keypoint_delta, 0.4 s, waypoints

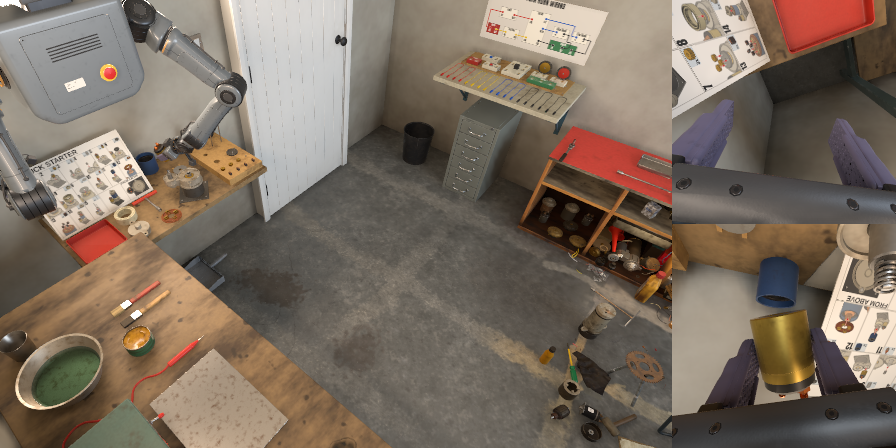R -745 1083 1488, -72 55 42, -33 25 -91, 52. L -1102 989 1088, 0 100 0, 34 0 -94, 94. Base. Camera 1266, 1 72 70, 100 -1 0

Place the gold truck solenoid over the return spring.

R545531413480447503466410527 L500500500 B500500500
